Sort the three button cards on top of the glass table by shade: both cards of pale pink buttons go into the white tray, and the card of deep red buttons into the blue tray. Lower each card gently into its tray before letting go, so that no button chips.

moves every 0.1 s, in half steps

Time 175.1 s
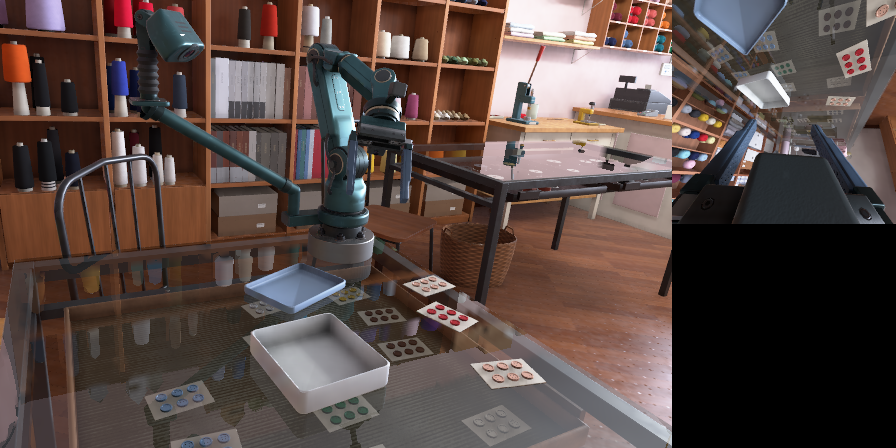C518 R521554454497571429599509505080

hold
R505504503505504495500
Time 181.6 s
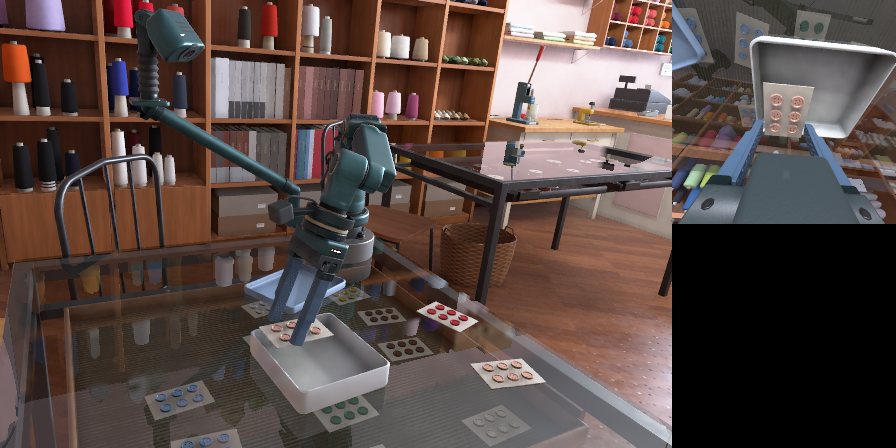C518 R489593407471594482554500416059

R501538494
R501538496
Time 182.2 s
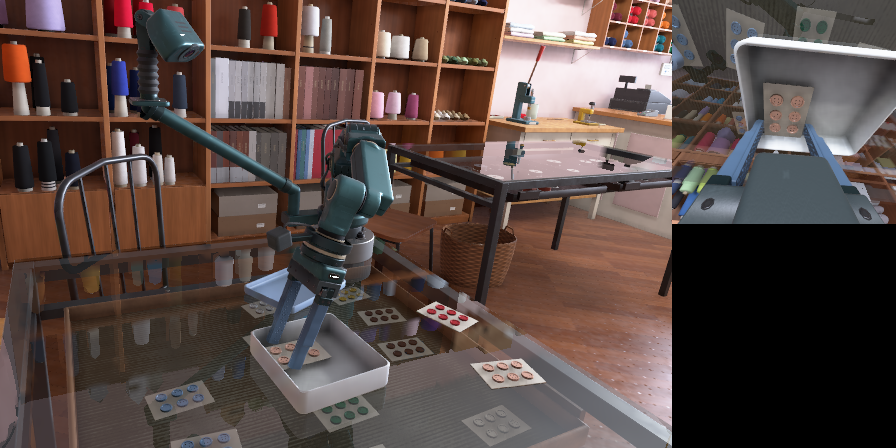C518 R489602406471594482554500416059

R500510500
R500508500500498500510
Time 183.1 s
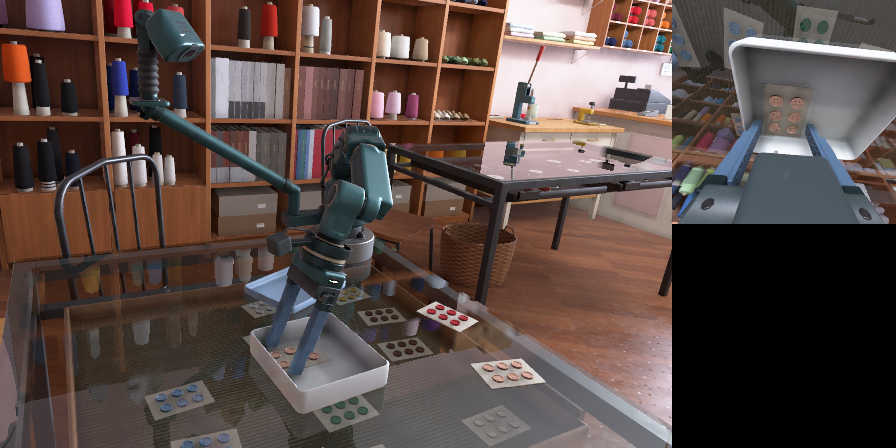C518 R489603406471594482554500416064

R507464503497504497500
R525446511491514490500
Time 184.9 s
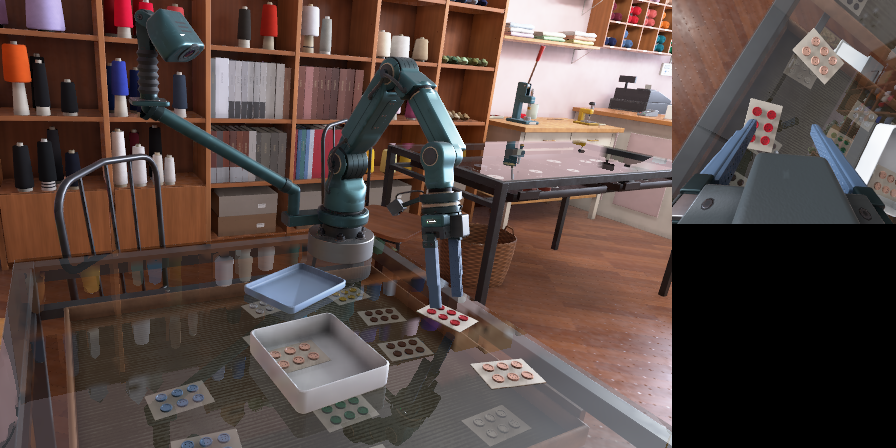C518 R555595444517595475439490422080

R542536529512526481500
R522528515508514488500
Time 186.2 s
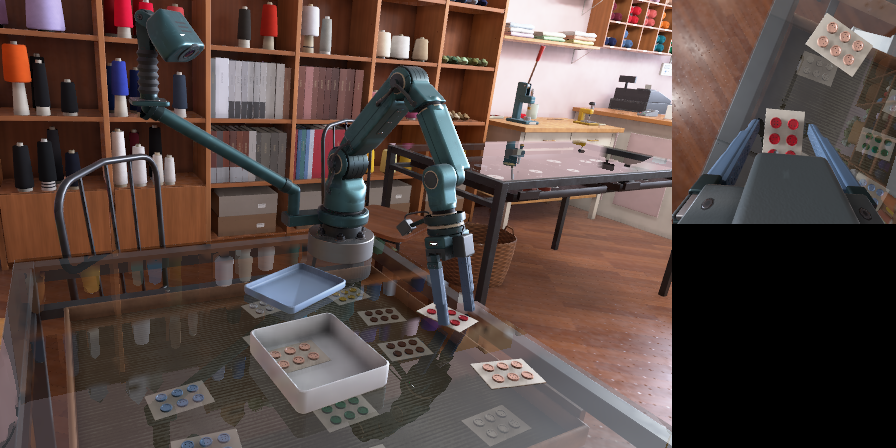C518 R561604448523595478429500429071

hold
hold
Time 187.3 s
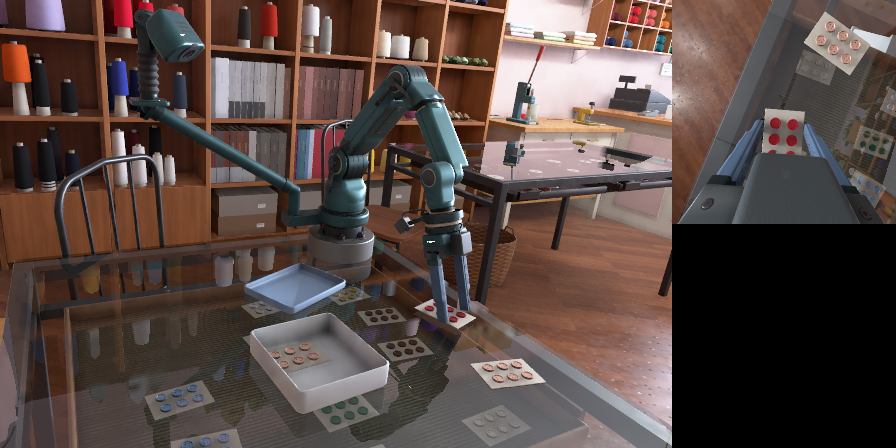C518 R558602448522595478430500429059

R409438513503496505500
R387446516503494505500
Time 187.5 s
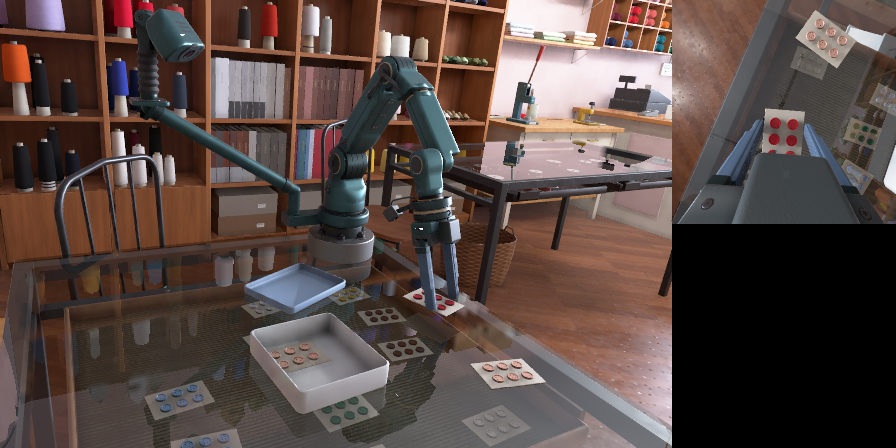C518 R551596449522595479431500428060

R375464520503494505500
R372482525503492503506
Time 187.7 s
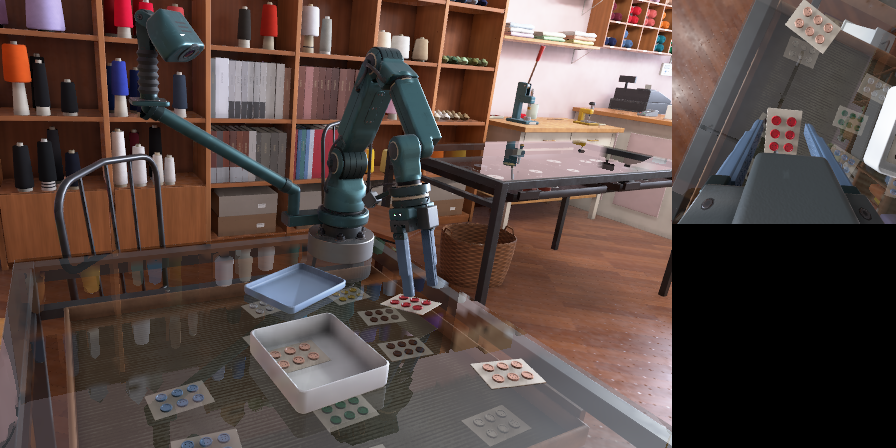C518 R541592450521596480432500427060

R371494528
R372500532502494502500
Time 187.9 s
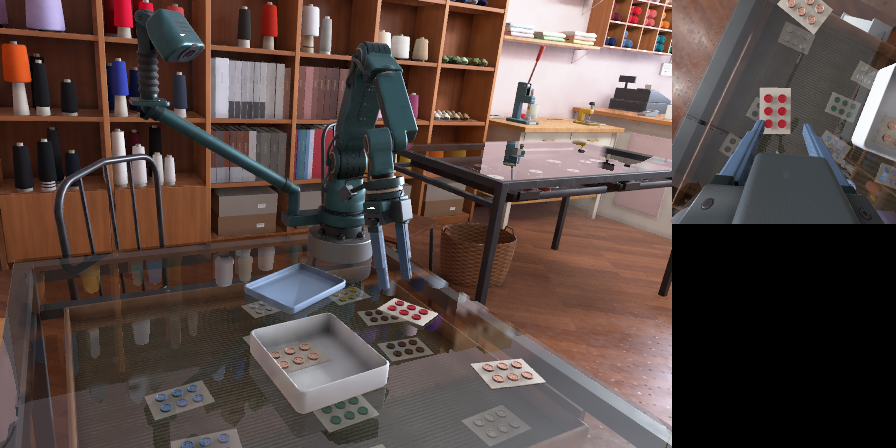C518 R530591453521596481434500425056

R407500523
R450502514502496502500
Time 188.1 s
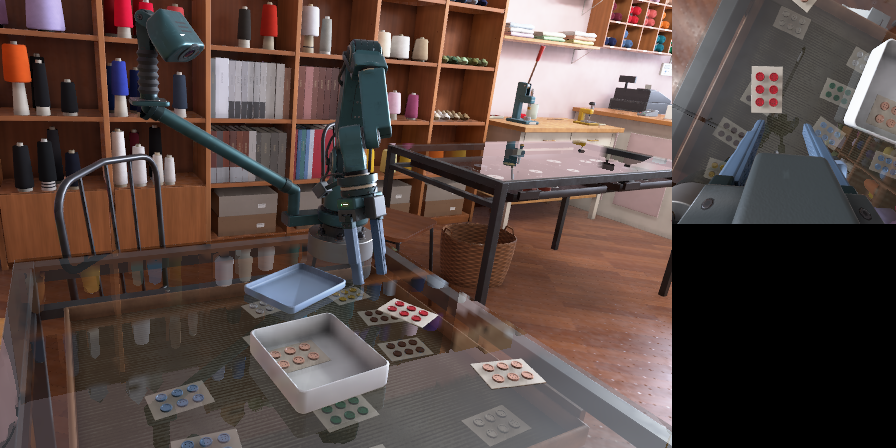C518 R520591455522596482435500424056

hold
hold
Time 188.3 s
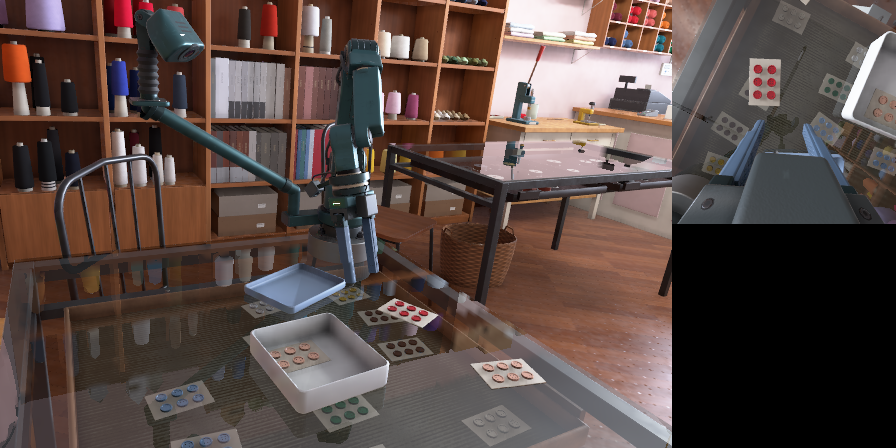C518 R518591456522596482435501424056

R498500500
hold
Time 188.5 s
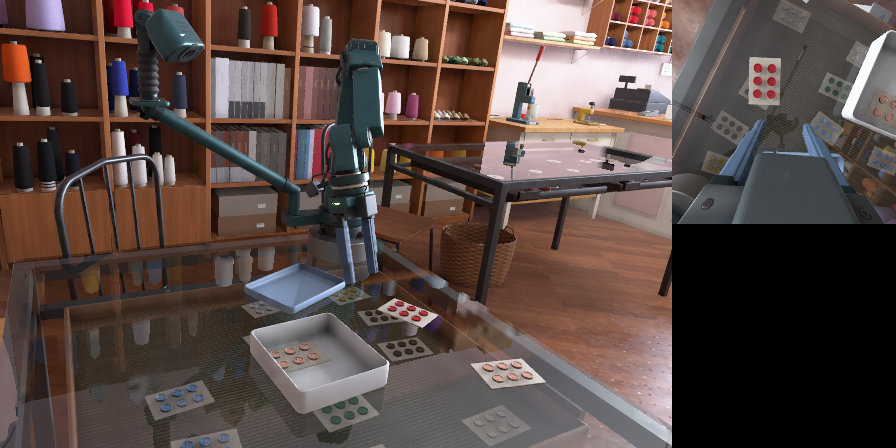C518 R518591456521596483436501424056

hold
R523498495500498498524
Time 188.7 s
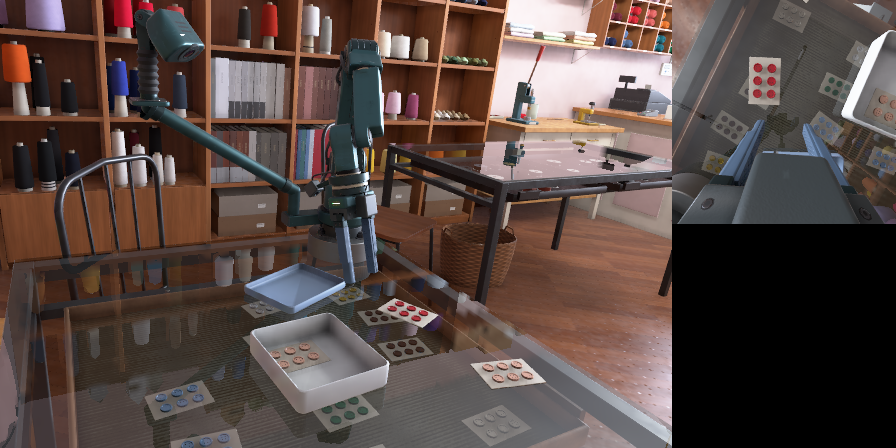C518 R518591456521596483436501423056

R549498489498496498500
R586508482495494497500
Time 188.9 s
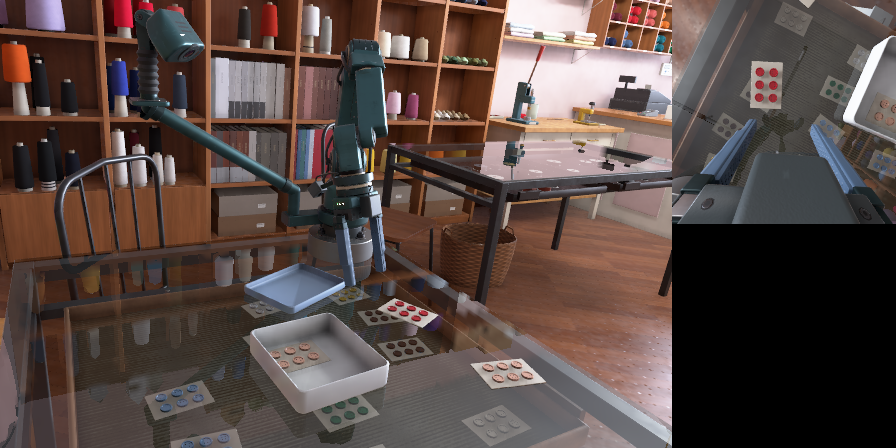C518 R521591455522596483436501423080

R608522479495492495500
R601536483
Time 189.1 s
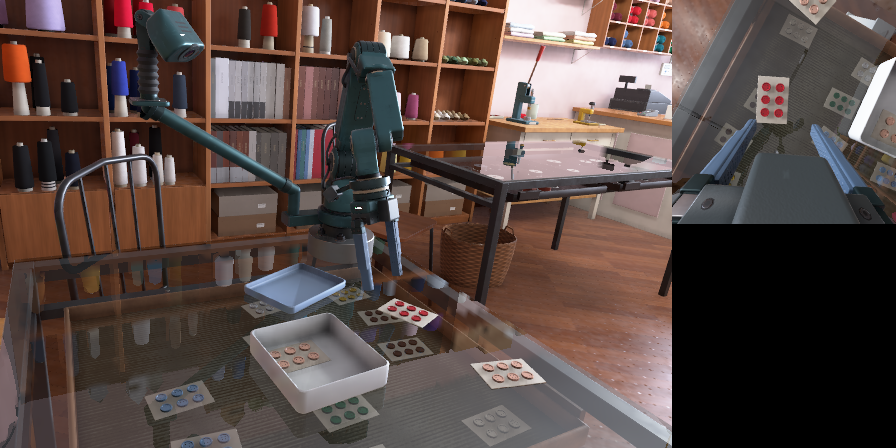C518 R530593453523596482438500422080

R575542489497496495500
R542540494497498497500
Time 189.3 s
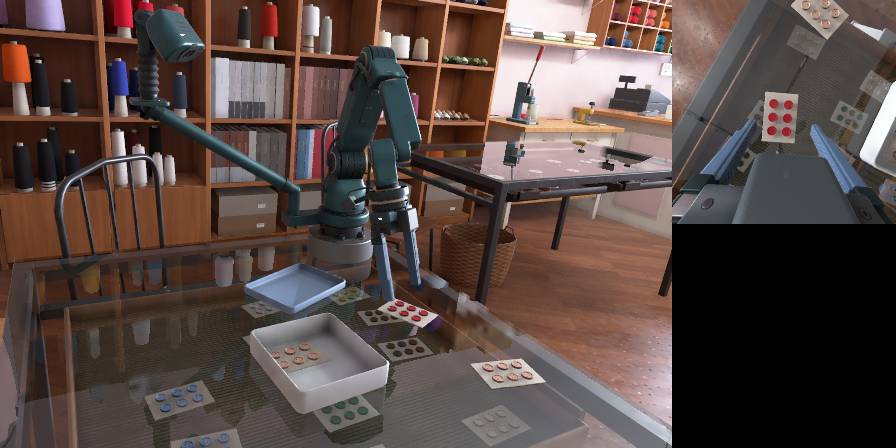C518 R538596452524595481439500421080

R518532496
R506518499
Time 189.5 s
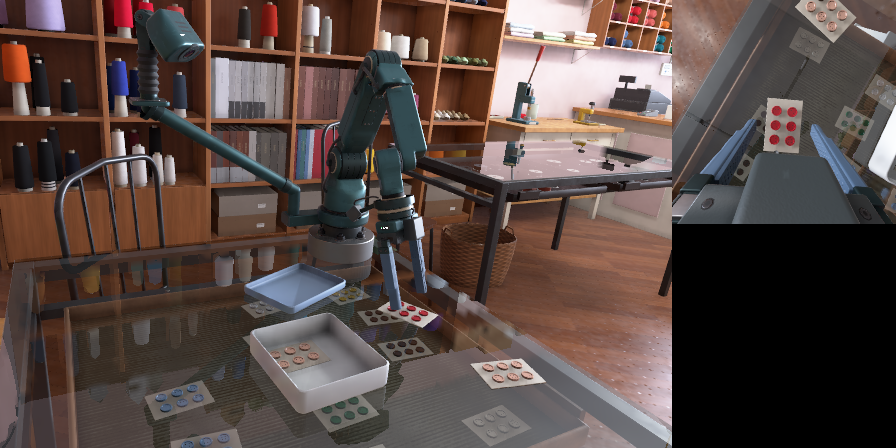C518 R540599452525595481440500420080

R502508500
R500502500
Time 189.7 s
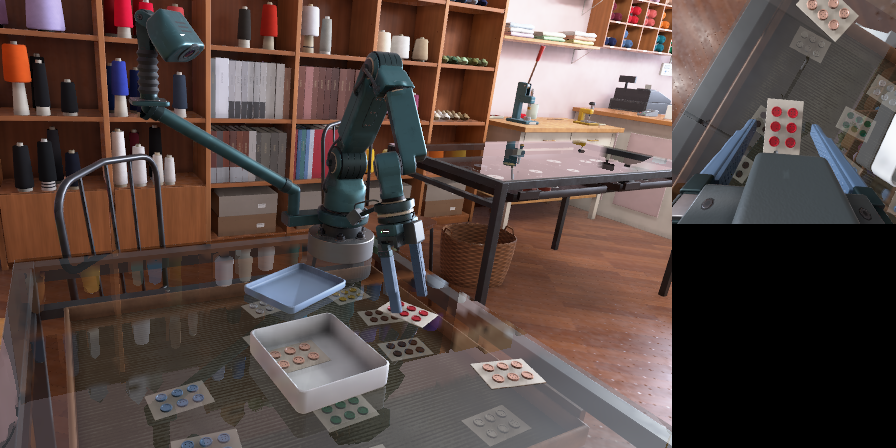C518 R540600452525595481440500420080

hold
hold
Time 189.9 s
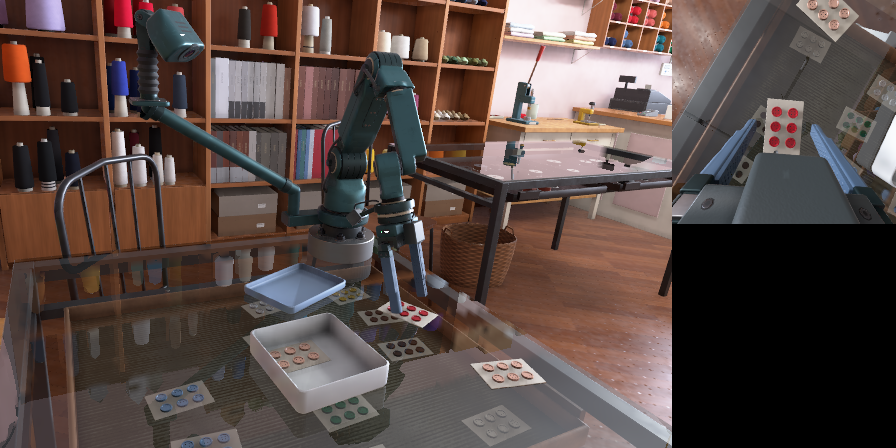C518 R540600452525595481440500420080

R500508500
R500516500500500500491
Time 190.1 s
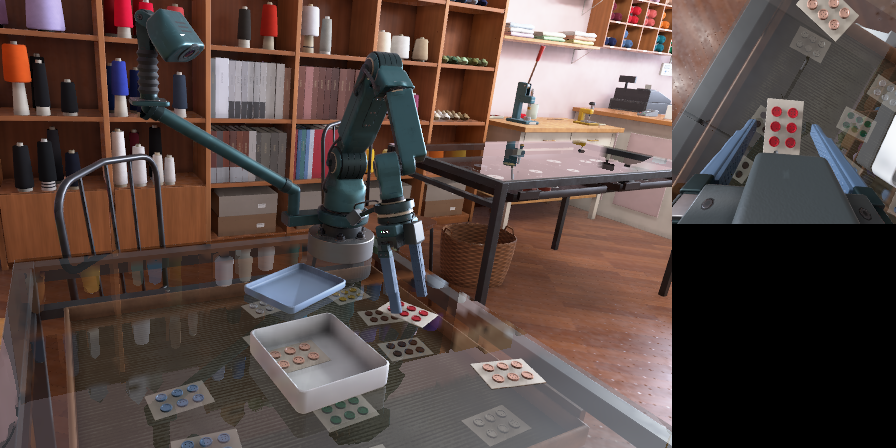C518 R540601452525595481440500420080

R500520500
R500516500
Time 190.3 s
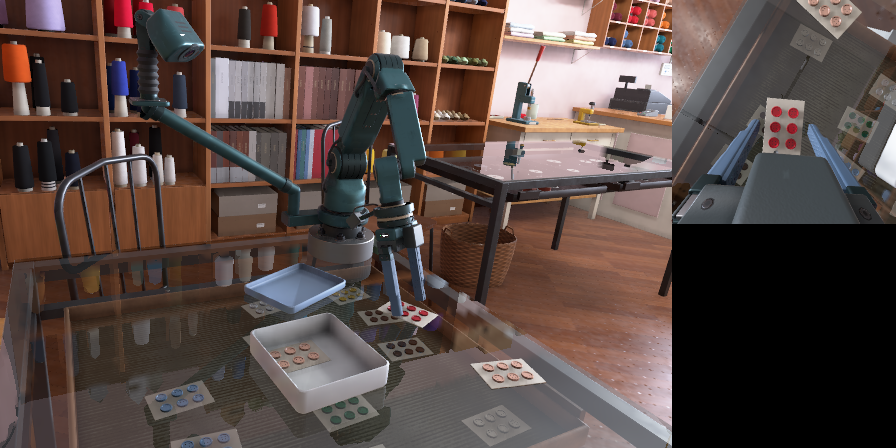C518 R540603452525595481440500420071

R500510500
hold
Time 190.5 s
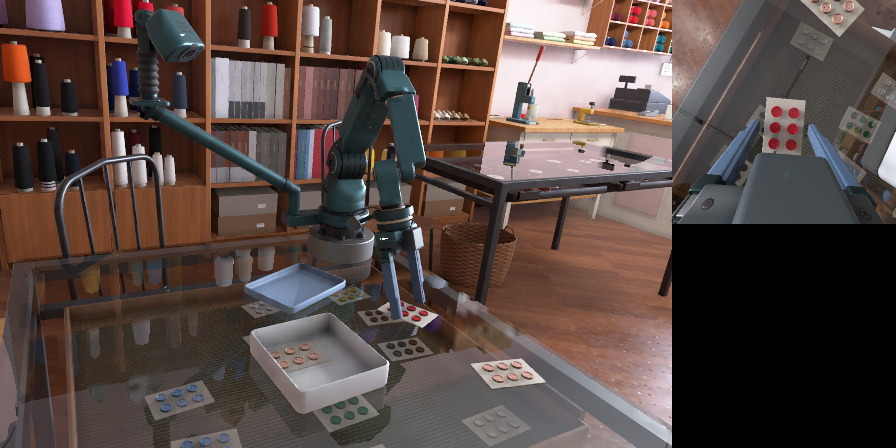C518 R540604452525595481440500420071

hold
R500500500500498500485
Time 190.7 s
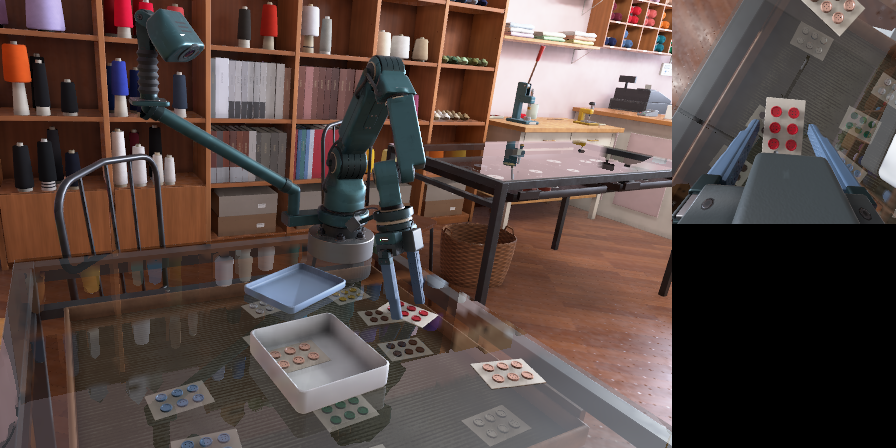C518 R540604451525595481440500420071

hold
hold
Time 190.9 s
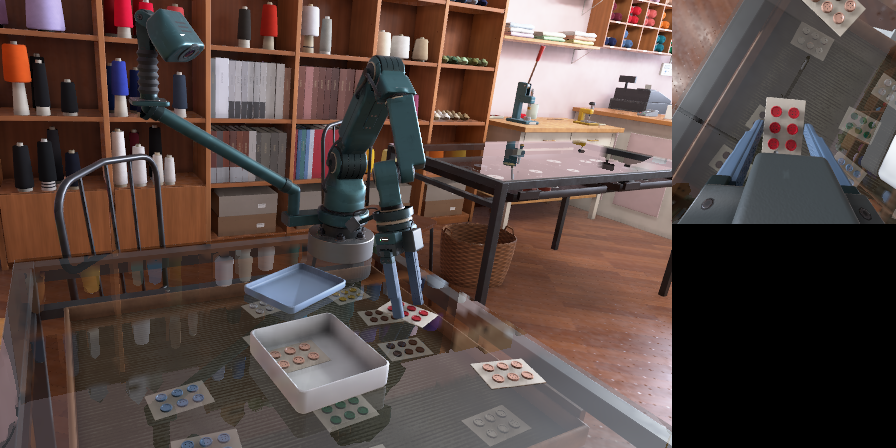C518 R540604452525595481440500420059

hold
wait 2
R488484503
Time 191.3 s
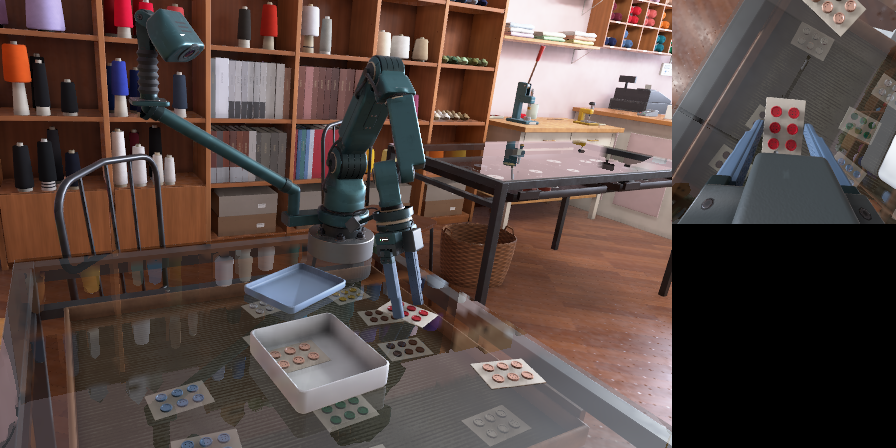C518 R540604452525595481440500420059

R473466506500502502500
R443446511502502502500
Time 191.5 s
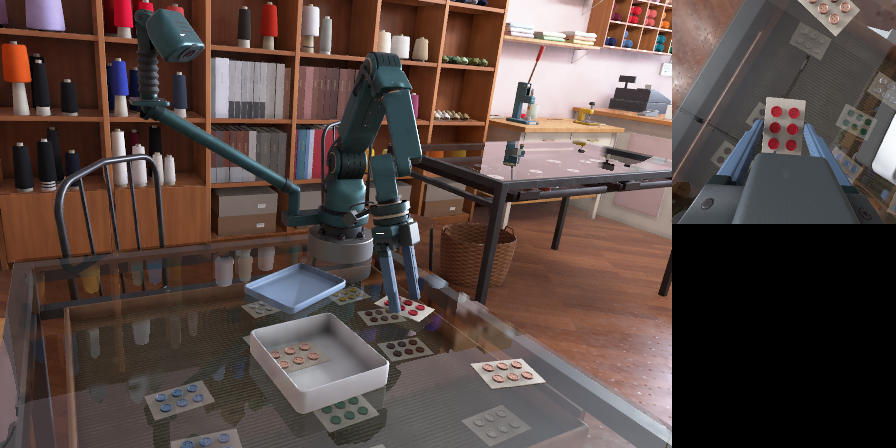C518 R537600452525595481440500420059

R420438516503500503500
R398446521503500503500
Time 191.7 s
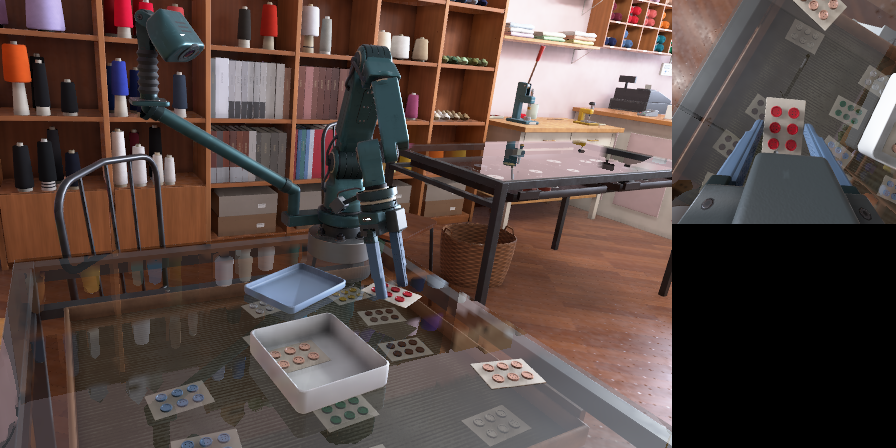C518 R530595454525595481440500420059

R389464528
R386482530
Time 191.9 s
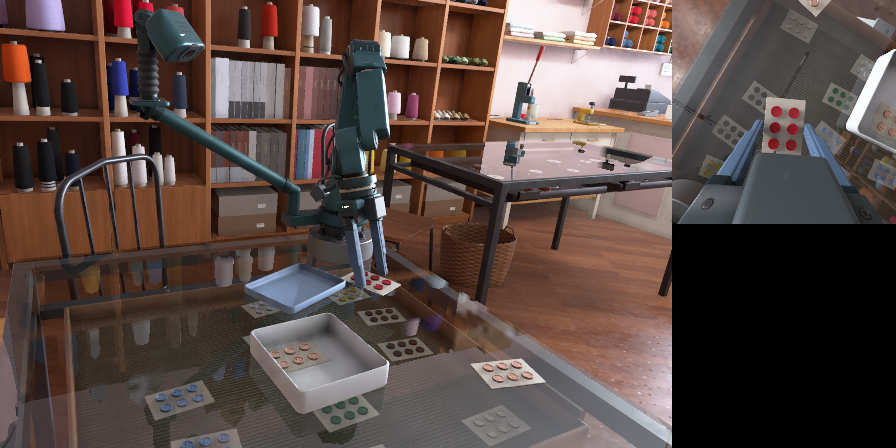C518 R520592456524595482440500420059

R385494535
R387500536
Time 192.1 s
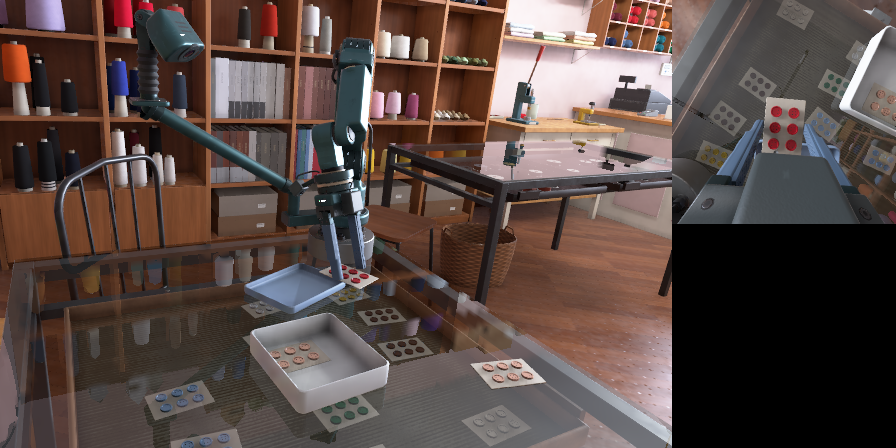C518 R513591458524595482440500420059

R390504538500500500500
R401512535
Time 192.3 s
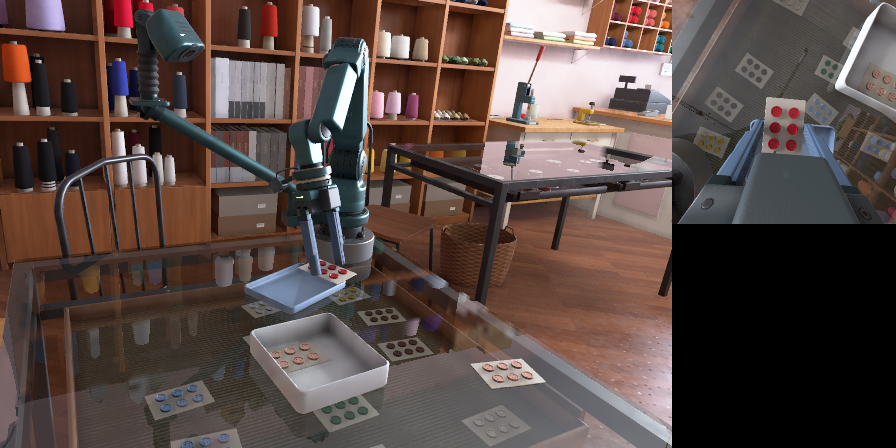C518 R501591462525595481440500420059

R415522532500500498500
R438528525
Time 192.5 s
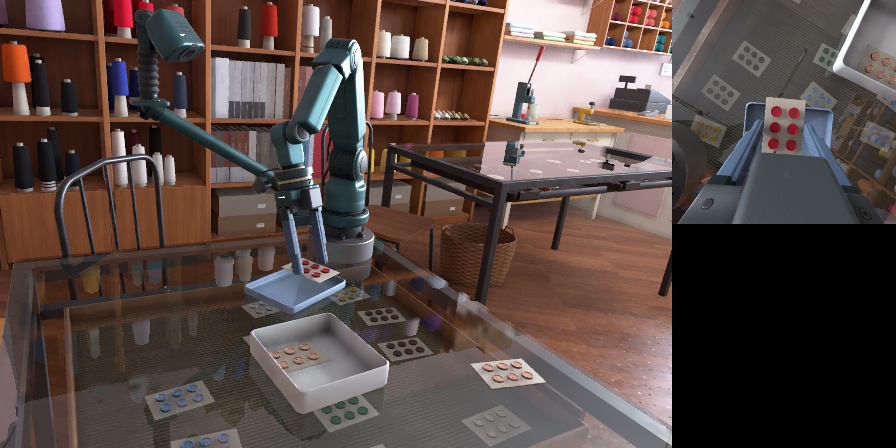C518 R494593465525595481440500420059

R457530516
R477524507
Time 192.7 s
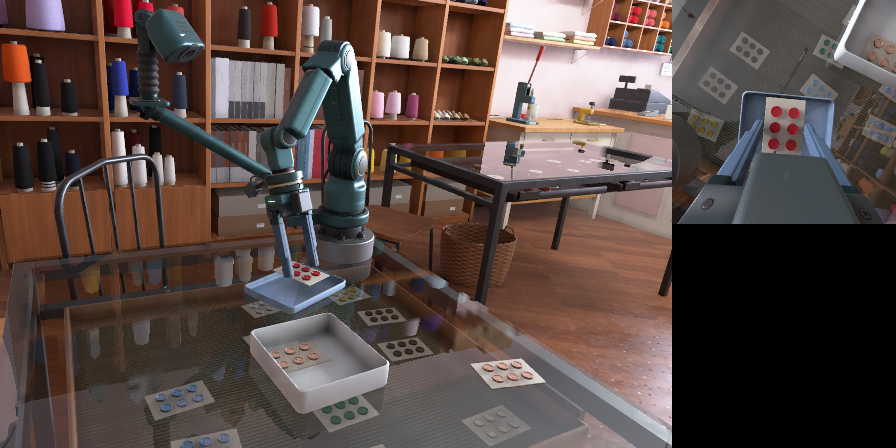C518 R490596466526595481440500420059

R490516502
R498508500
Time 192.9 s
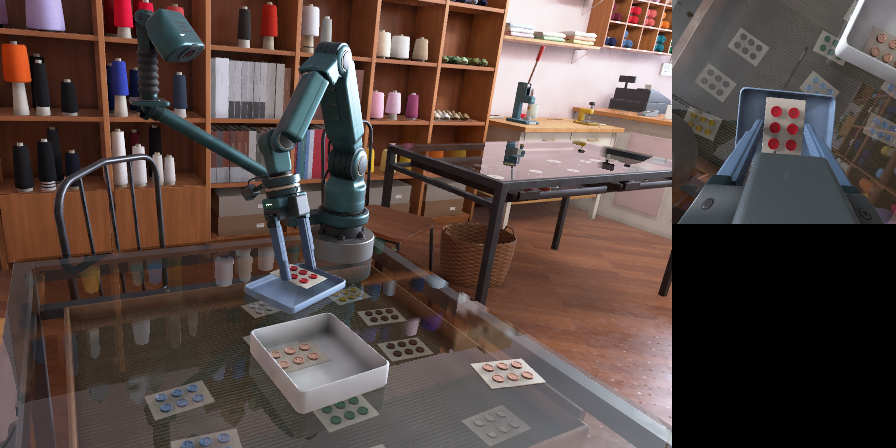C518 R490597466525595481440500420059

hold
hold
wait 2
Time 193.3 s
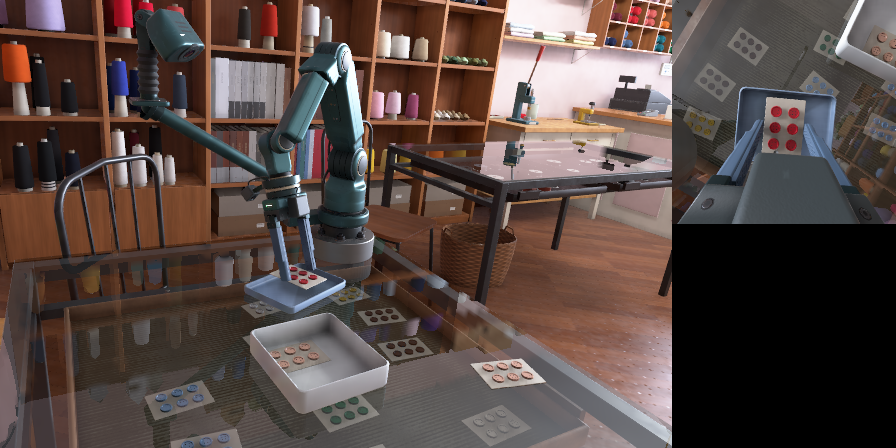C518 R490597466525595481440500420059

R498508498
R495514497
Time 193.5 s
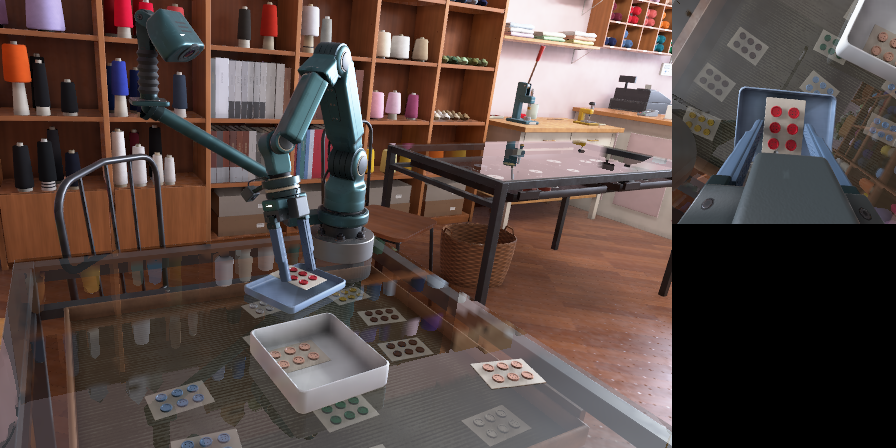C518 R490598466525595481440500420059

R495520497
R498522498
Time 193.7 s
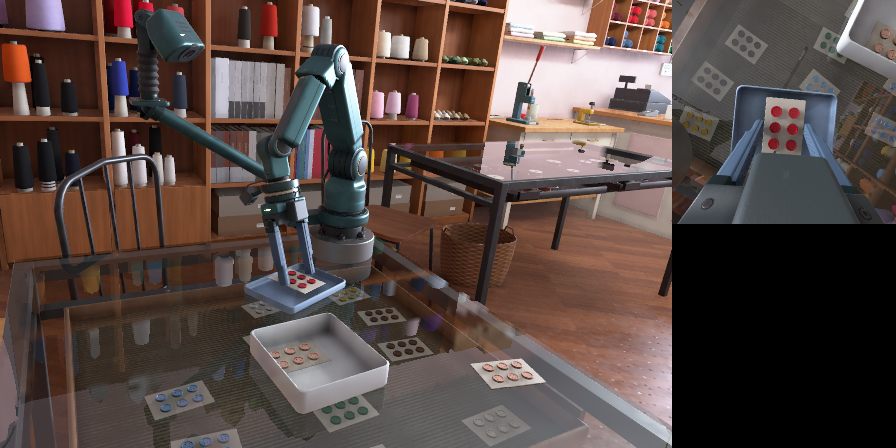C518 R489600466525595481440500420059

R500520500498500500500
R500516500
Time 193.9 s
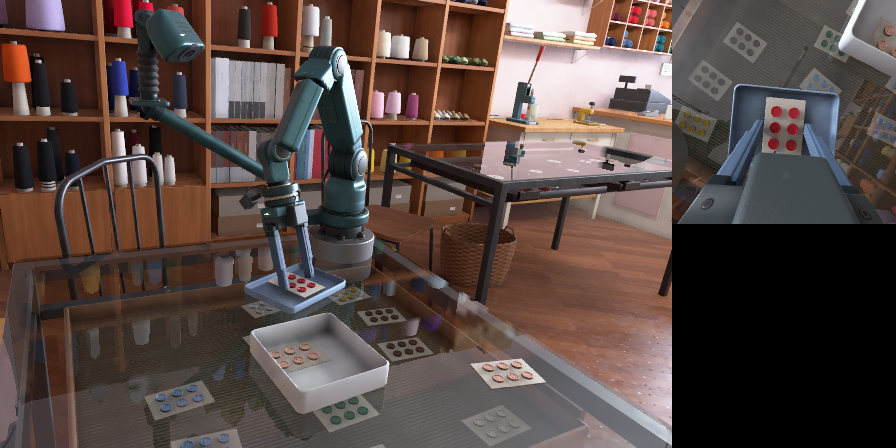C518 R489602466525595481440500420059

R500512500
R500508500500500500510
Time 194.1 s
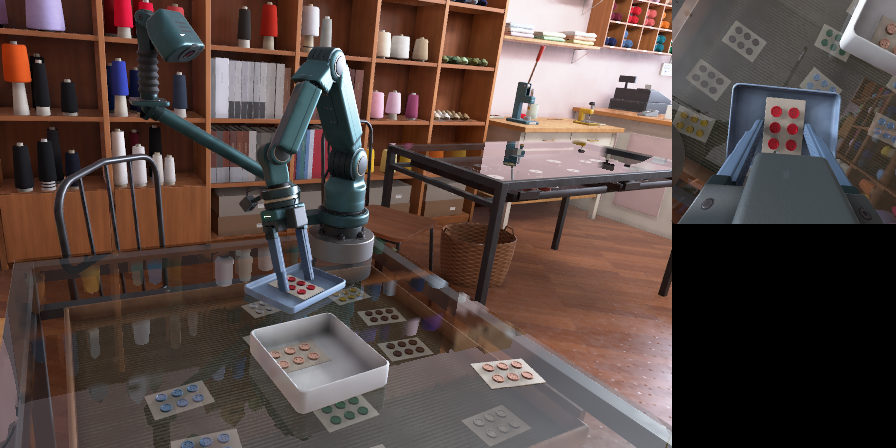C518 R489603466525595481440500420059

R500504500500500500505
hold
hold
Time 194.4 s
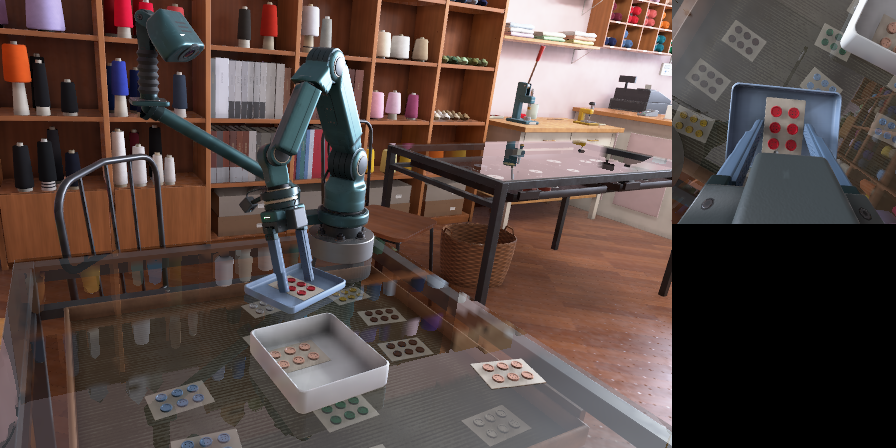C518 R489603466525595481440500420059

hold
hold
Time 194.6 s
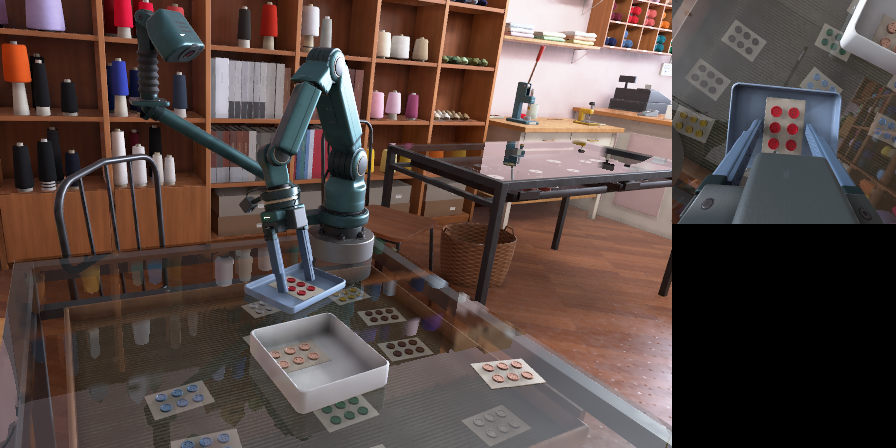C518 R489603466525595481440500420064

hold
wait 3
R502484500
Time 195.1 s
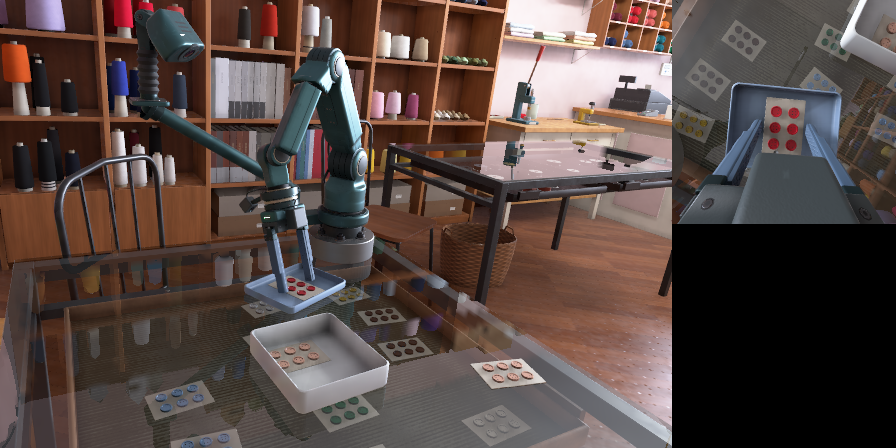C518 R489603466525595481440500420064

R507466494
R522448481
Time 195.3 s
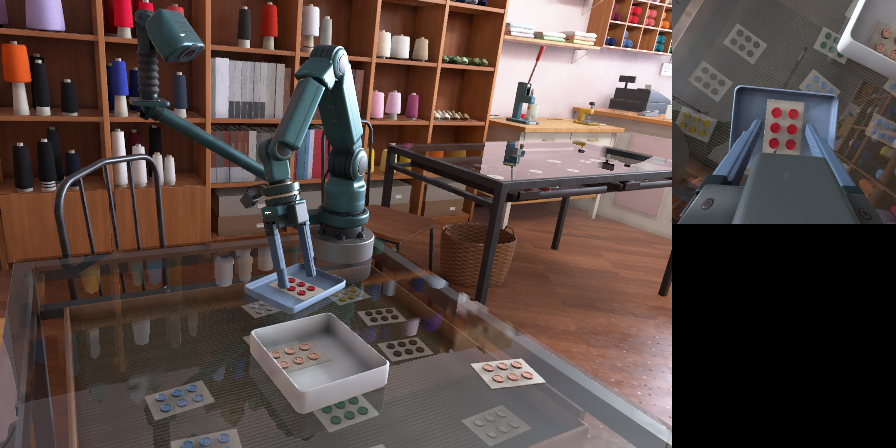C518 R490599465525595481440500420064

R540442462500502502460
R567452442500502502460
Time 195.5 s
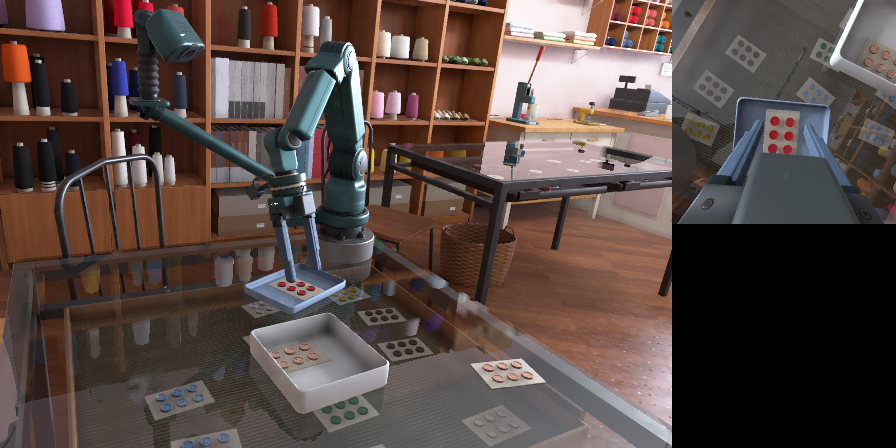C518 R494594461524595481439499420043

R586468427498502500460
R598484418498502500479
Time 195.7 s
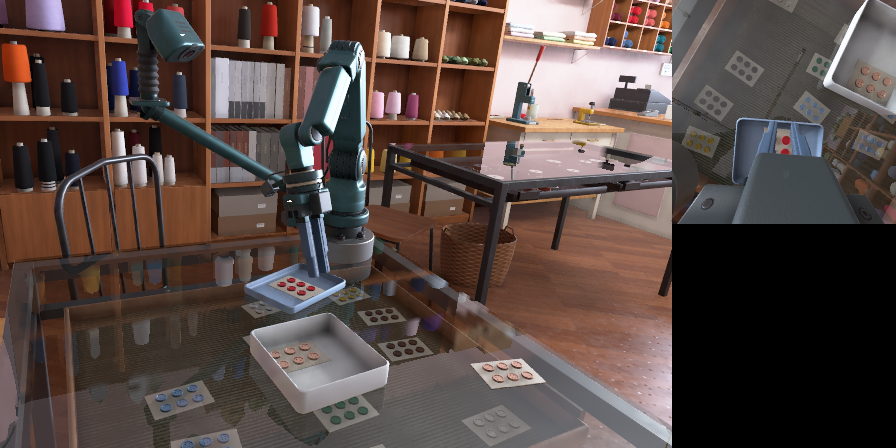C518 R501592455524595481439499421006

R603492415498502498500
R607498414496502499500
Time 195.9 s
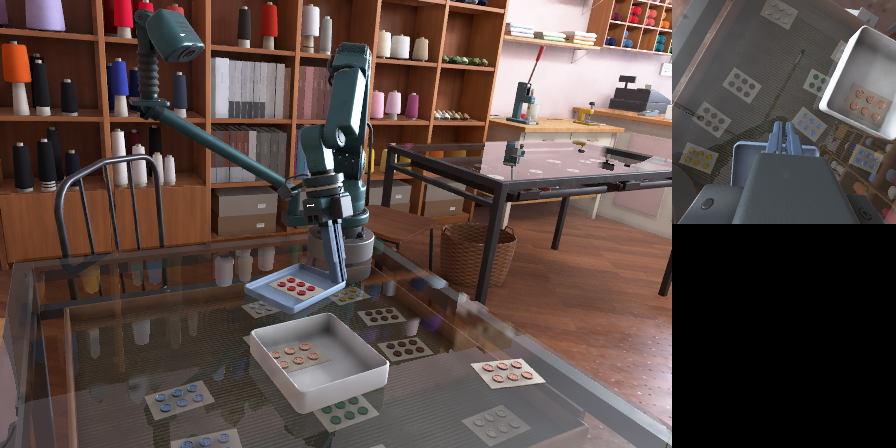C518 R510591448523595480439499421004

R610500417495502497500
R611500419495502497500
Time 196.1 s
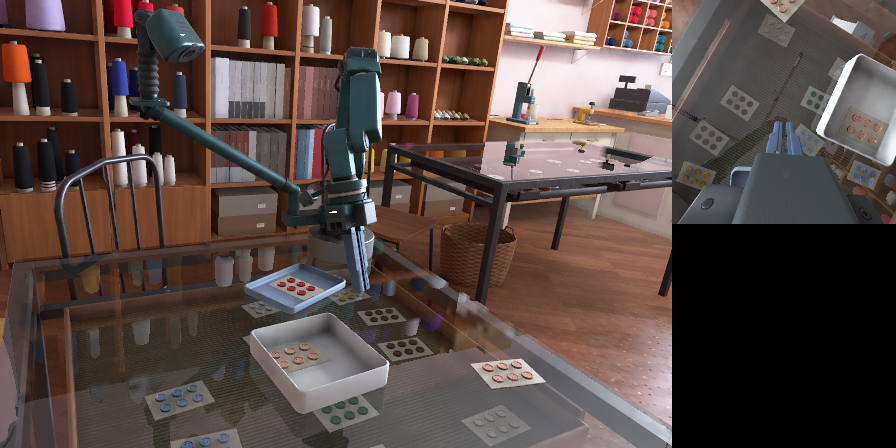C518 R517591442523595479439498421004

R613500421495502495500
R615500422
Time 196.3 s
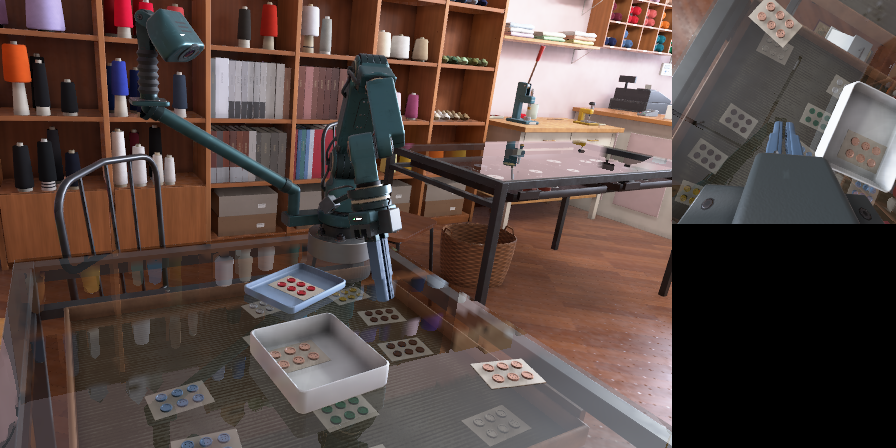C518 R530591434524595478438497422004

R616500424495502495500
R617500428494502493500
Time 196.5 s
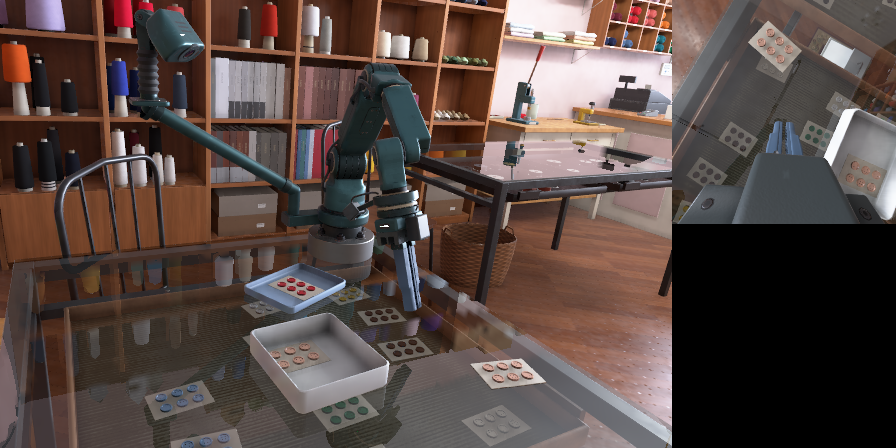C518 R540591427525594477438497422004

R617502430
R620506431496502493500
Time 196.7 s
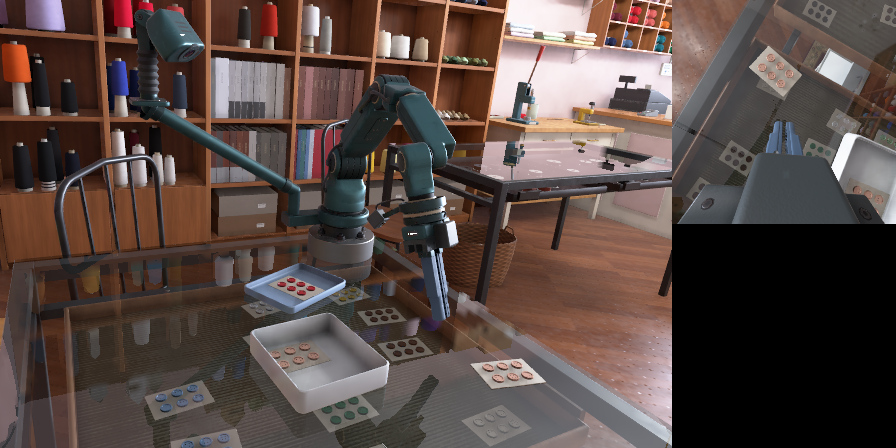C518 R550591421526593476437497422004

R619512436496502491500
R608524442496502491500
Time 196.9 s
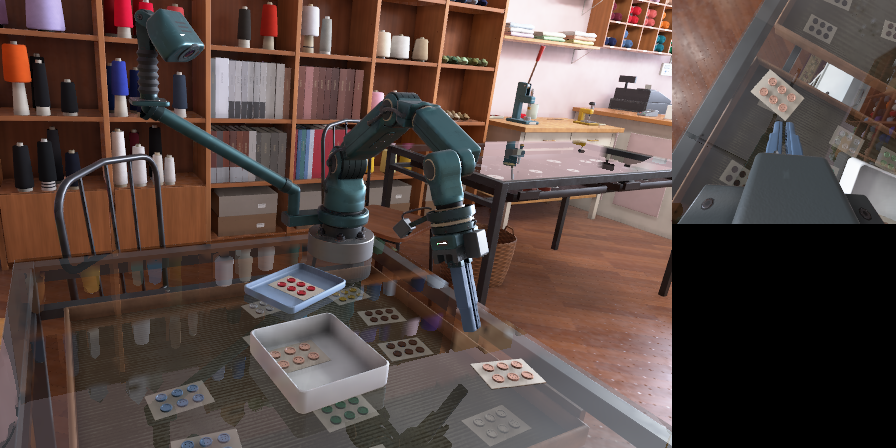C518 R560592416528593475437498423004

R594536452496500491500
R570542465498500490500
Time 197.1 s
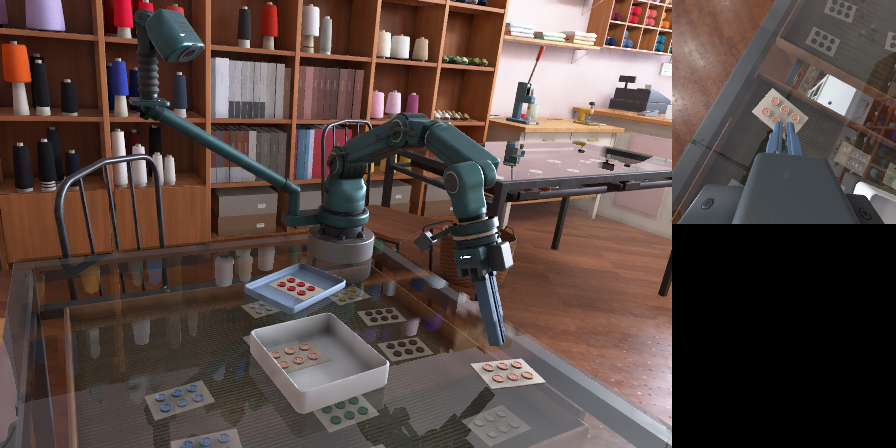C518 R568595412530592474437499423004

R546540477
R524530488
